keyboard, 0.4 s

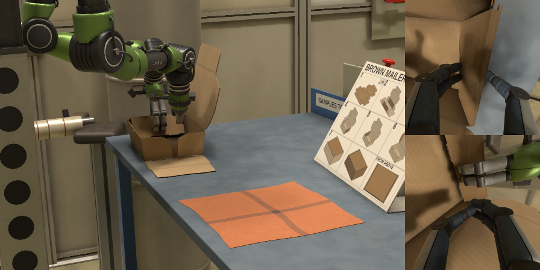R -90 437 1987, -8 59 80, -6 -81 58, 0, tips 0 -2 143, 12 5 146, -12 5 147. L -159 493 2056, 7 97 -21, -27 22 94, 40, tips 0 30 146, 12 -27 146, -12 -27 147. Base. Camera 536, -1 25 97, 100 4 0

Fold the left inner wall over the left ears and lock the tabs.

L> r41 s1 i8 j2 x37 thumb 0 -22 -8 index 0 15 -5 middle 0 17 -5
